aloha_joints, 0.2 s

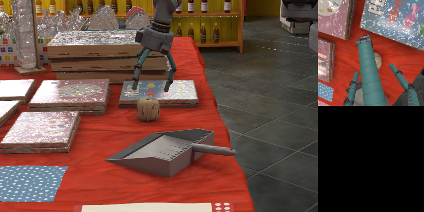R joints -7 22 53 94 2 22 3, 686 -96 104, 26 -3 -96, -48 -87 -11, 128. Torso joints 759. Camera 654 1621 589, -1 -95 -31, -100 1 -1
[-0.118, 0.380, 0.917, 1.637, 0.031, 0.379, 0.047, 1.00, 0.759]

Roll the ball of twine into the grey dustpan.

[-0.131, 0.381, 1.025, 1.603, 0.061, 0.281, 0.084, 1.00, 0.759]
